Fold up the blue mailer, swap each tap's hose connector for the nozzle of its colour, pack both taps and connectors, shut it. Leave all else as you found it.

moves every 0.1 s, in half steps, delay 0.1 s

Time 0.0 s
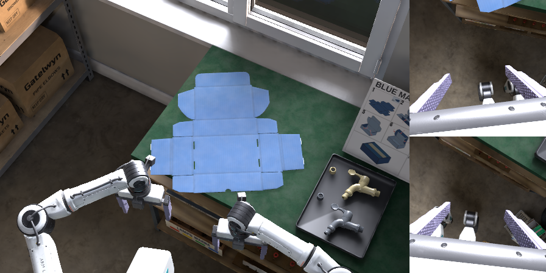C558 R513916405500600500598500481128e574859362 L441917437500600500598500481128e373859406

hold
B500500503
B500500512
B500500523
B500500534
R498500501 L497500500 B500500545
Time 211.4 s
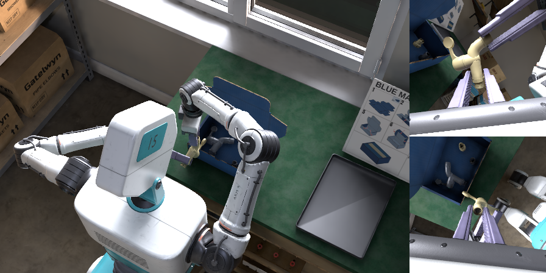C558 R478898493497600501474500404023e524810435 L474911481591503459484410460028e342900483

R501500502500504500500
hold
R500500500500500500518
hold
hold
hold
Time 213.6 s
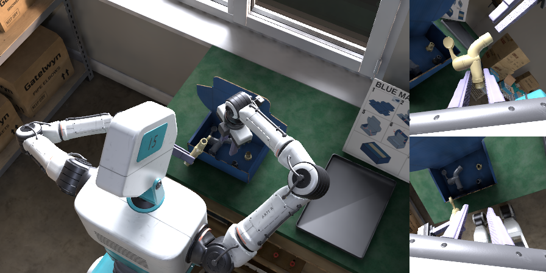C558 R508890483489599511554515417044e556817412 L478912483586532460497425434028e346890494

R583502482512438499500 L535506534548510532500
R575500485514438499500 L532508534545516534500
R567502491515438497500e528536457 L532512534543520536500
R560504491517440493500e522530462 L531512532541522537500
R553506491520440493500e520530463 L532512534540522535500
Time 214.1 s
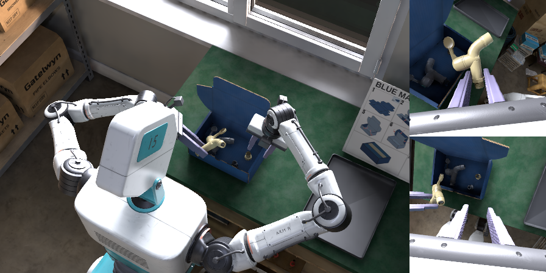C558 R532891478481597517593523470044e571832395 L488915493561575474504465406028e378883514

R550508494520440493500 L535512534540522535500
R546510496520442493500 L535514534537522535500
R542512497521442492500 L535520534529522533500
R538512497521440492500 L537528535523522532500
R533514498520440493500 L539536536522522531500
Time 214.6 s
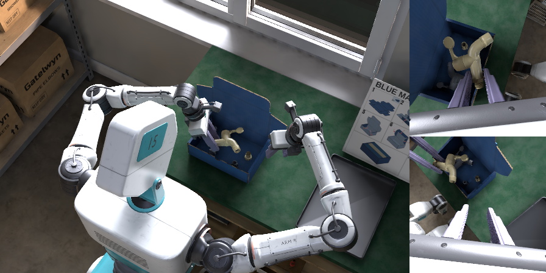C558 R545893477475594523594517530044e575841387 L498919503528596493489496401028e410872517

R523512498515454494500e503512488 L530530528518516522500
R509504499508478497500e501504494 L514514512509506509500
R500498500e500500497 L501502502
hold
L500502500
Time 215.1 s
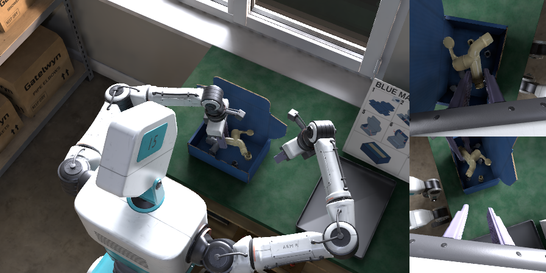C558 R549895476471593525583511555044e575843386 L502924507514599501480504402028e419870515

hold
hold
L502500499
hold
hold
L501500502
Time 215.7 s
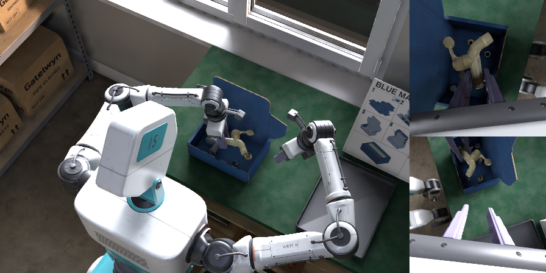C558 R549895476472593525583511555044e575843386 L503924507514599501480503402028e419870515

hold
L500506500
L499536498
L500568500
L500576500
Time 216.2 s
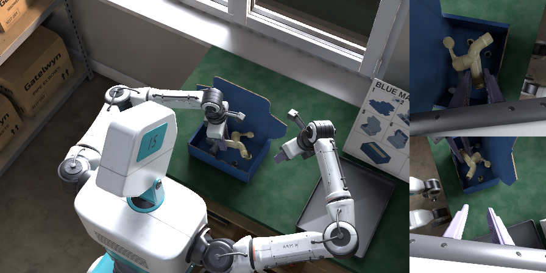C558 R549895476472593525583511555044e575843386 L503932507514599500480503402028e419874514

L500568500
L500556500e496518498
L500546500e498518497
L500534500e498516497
L500526500500502500513
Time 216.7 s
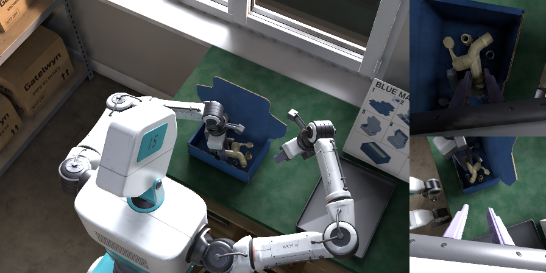C558 R549895476472593525583511555044e575843386 L503947507514599500480503402028e418880513

L500514500
hold
hold
hold
hold
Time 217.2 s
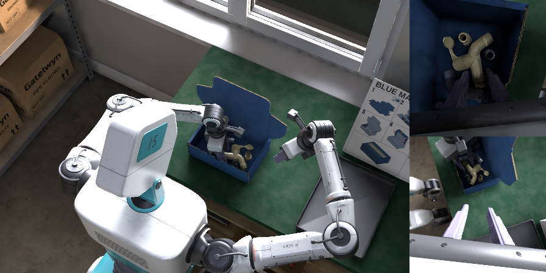C558 R549895476472593525583511555044e575843386 L503949507514599500479503402041e418881513

L500494500
L500460500
L501424502
L500414500
L500422500
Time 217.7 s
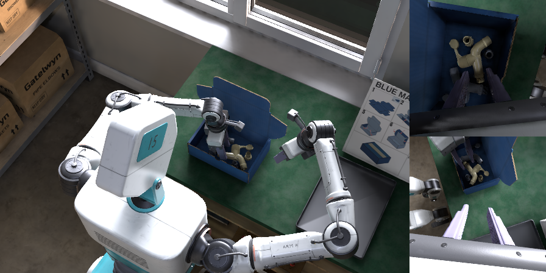C558 R549895476472593525583511555044e575843386 L503938507514599501479504402041e418877514

L498428501
L500436500
L502462499
L500488500
hold
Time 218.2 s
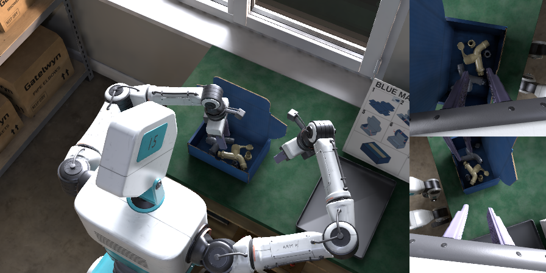C558 R549895476472593525583511555044e575843386 L503923507514599500479503402041e420869515

hold
R487502502503494500500 L451476511496504495500e441488518
R473504507506488501500 L405450522496508491500e391486527
R469502508506486501500 L393442530495508489500e381492519
R475502506504486502500 L402448531493508490500e390494508
R484504505504486502500 L413452533493510490500e401492500
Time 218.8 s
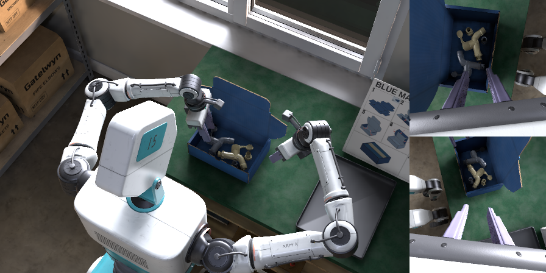C558 R544896478469592525578509562044e575844387 L484913512521598497474502403041e395867519

R486504508506486501500 L421454535494510492500e412490494
R489504508507488503500 L433460536494510492500
R495504506507488503500 L445464537493510490500
R496502505506486501500 L458472538493510490500
R496502505504486502500 L468478538494510492503
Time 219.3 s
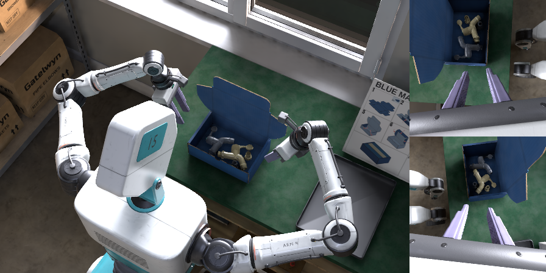C558 R541897479464590526570507571044e576845388 L467902521529595489466500406041e378866517

R497502507504486502500 L481484538496508491500
R503502510506486501500 L494490539496508491500
R511502522506488501500 L504496544494508492500
R523502538504488502500 L515498551494508492500
R541502560504488502500 L524500564496508491500
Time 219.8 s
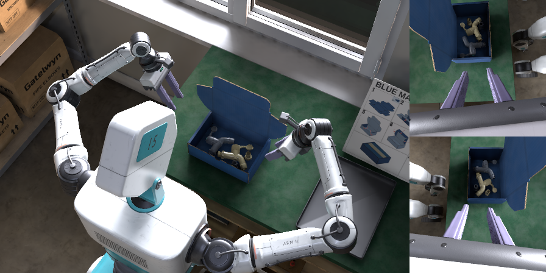C558 R541897482460588525560504580044e576846391 L462898532536591481458498409044e375866516

R554502575504490499500e482498574 L530500572497508490500
R556502578504490499500e475498582 L534500571497506492500
R558500577504492499500e468504589 L538502569498504494500
R548502564503494500500e464504580 L533502555499504496500
R525502534e478502541 L518502529500502497500
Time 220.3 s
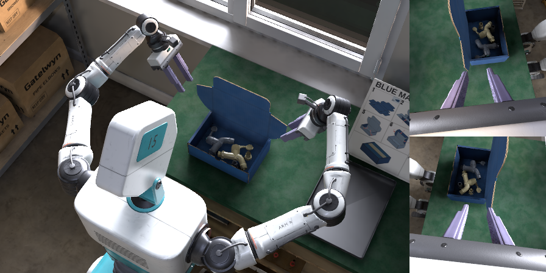C558 R556897503456587523550503587044e568848417 L472898552542587473450497413044e396863519

hold
hold
R502498499502500499500
hold
R500500500
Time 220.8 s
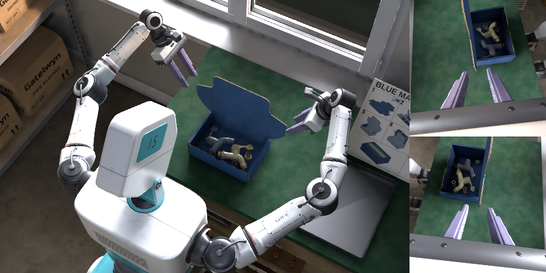C558 R558898506456587523549502587044e567848418 L473898554543586473450498413044e397863519

hold
hold
L499498498
hold
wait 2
R485532511500502500496 L518532494500500500496
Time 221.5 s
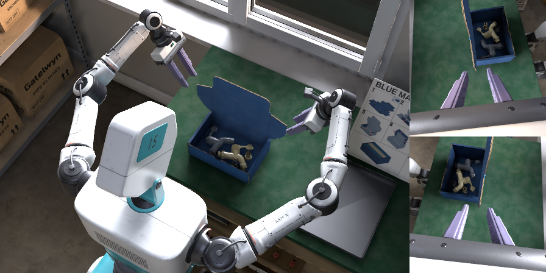C558 R558898506456587524549502587044e567848418 L473898554543587474450498413044e396863519

R472564520500502500482 L538564487500500500482
R468576523 L542576482e512534499
R467566519 L535566480e506530498
R478538511 L519538486e502518499
R492512503
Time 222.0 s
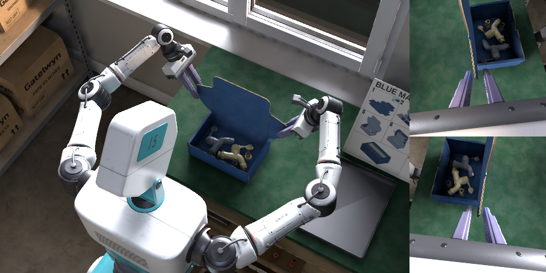C558 R551913510456587524550502587026e567854420 L481914550542587473450498413026e398870518

L500500500
R500500500500500500474 L500498500500502500474
hold
R500500500 L501500502500500500500
hold
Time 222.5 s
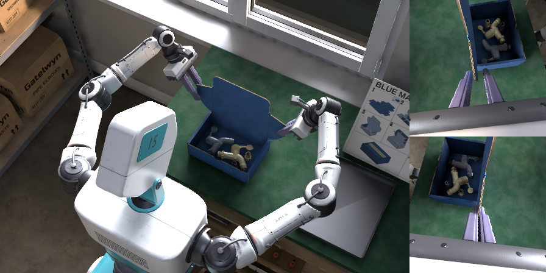C558 R550914510456587524550502587002e567855420 L481914550542587473449498414026e399871518

L500500500
hold
R500500500500502500500 L500500500500498500500
R500500500500508500500 L500500500500490500500
R500500500500516500500 L499500498500484500500
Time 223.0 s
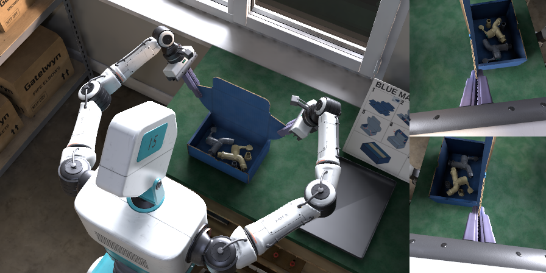C558 R550914510456587524551502586002e567855420 L481914550543587474451498413002e398871518

R499500498500520500500 L499500496500480500500
R496500495500522500500 L498500494500480500500
R495500494500522500500 L497500492500480500500
R493500493500520500500 L497500490500480500500
R491500491500520500500e508482474 L496500488500480500500
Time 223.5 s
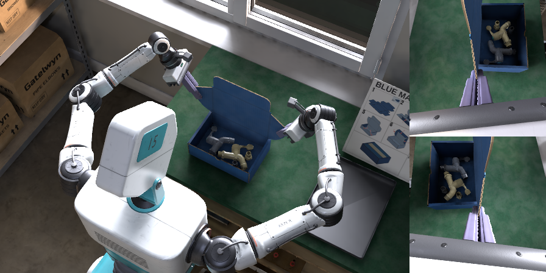C558 R549914509463587533568501573002e571853411 L481914549547587484471499404002e389873518

R490500490500522500500e508482474 L496500488498480501500
R490500490497520500500 L496500488498480501500
R493500493498520501500 L497500490498478501500
R493500493500522500500 L499500488500476500500
R491500494499524498500 L499500488500476500500
